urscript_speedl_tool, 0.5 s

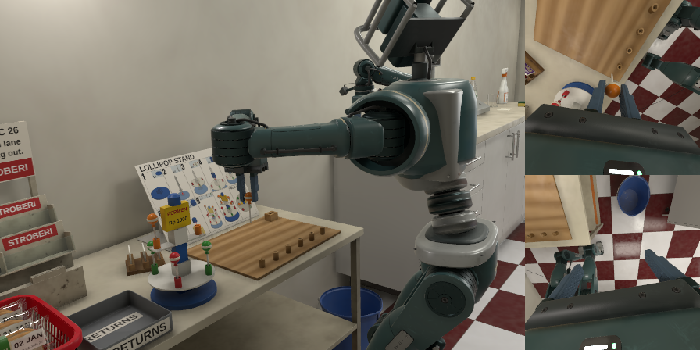R 345 247 1610, 0 100 0, 53 0 85, 110. L -58 354 1211, 2 100 0, 90 -2 -43, 26. Base. Camera 565, -1 24 97, 100 6 0

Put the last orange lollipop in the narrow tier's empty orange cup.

speedl(in_tool([0.000, 0.000, 0.000, 0.00, 0.00, 0.00]), a=5) # right
rq_move(0) # right
speedl(in_tool([-0.225, -0.104, -0.089, 0.00, 0.00, 0.20]), a=5) # left
rq_move(207) # left
set_base([0.000, 0.000, 0.000])
